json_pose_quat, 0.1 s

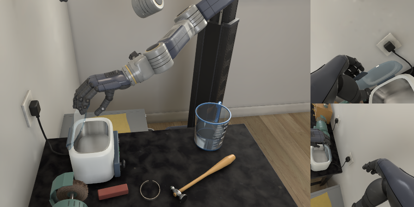R 541 -201 454, 0 0 -100, 100 0 0, 96, tips 15 -12 123, 21 106 124, 4 106 125, -13 107 122, -28 104 102. L 737 26 218, 47 -18 -87, -69 54 -48, 39, tips 15 -24 124, 21 -85 126, 4 -69 125, -12 -70 122, -27 -72 109. Camera 1125 531 670, -66 -48 -57, -60 80 2
{"right": {"position": [0.541, -0.201, 0.454], "rotation": [0.001, -0.707, -0.707, 0.001], "gripper": 0.096, "thumb": [0.015, -0.012, 0.123], "index": [0.021, 0.106, 0.124], "middle": [0.004, 0.106, 0.125], "ring": [-0.013, 0.107, 0.122], "little": [-0.028, 0.104, 0.102]}, "left": {"position": [0.737, 0.026, 0.218], "rotation": [0.174, -0.438, 0.861, -0.191], "gripper": 0.039, "thumb": [0.015, -0.024, 0.124], "index": [0.021, -0.085, 0.126], "middle": [0.004, -0.069, 0.125], "ring": [-0.012, -0.070, 0.122], "little": [-0.027, -0.072, 0.109]}}

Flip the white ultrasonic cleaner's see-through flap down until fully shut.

{"right": {"rotation": [0.000, -0.707, -0.707, 0.000]}, "left": {"position": [0.719, 0.045, 0.195], "rotation": [0.141, -0.451, 0.857, -0.207], "gripper": 0.027, "thumb": [0.015, -0.026, 0.124], "index": [0.021, -0.079, 0.126], "middle": [0.004, -0.068, 0.125], "ring": [-0.012, -0.068, 0.122], "little": [-0.027, -0.070, 0.109]}}
